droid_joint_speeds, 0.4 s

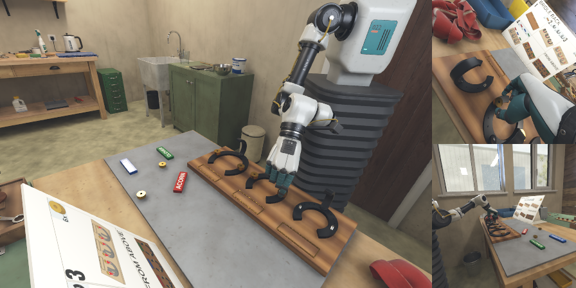R joints 8 16 102 2 -76 23, 480 -350 67, 0 -1 -100, 94 -34 0, 19, tips 15 23 125, 15 70 126, 6 43 74, -10 40 66, -21 39 60. Torso joints 442. Base. Camera 928 -525 447, -87 -3 -50, -7 100 5

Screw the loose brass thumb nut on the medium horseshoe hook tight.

[-0.02, 0.00, -0.06, 0.02, 0.08, -0.02, 0.80, 0.000, 0.000, 0.000, 0.000, 0.000, 0.000, 0.000, 0.000, 0.000, 0.000, 0.000, 0.000, 0.000, 0.000, 0.000, 0.000, 0.000, 0.000, 0.000]
